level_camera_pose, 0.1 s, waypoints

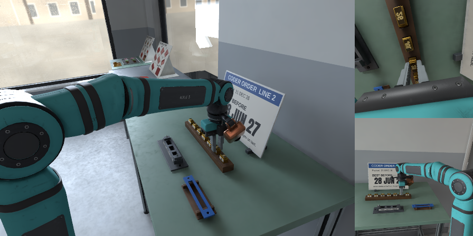R 118 474 665, 0 100 0, 95 0 32, 17. Camera 524, -3 45 89, 100 7 0
R530618416500600500595500532017

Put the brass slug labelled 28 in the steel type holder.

R528612417500600500595500532000
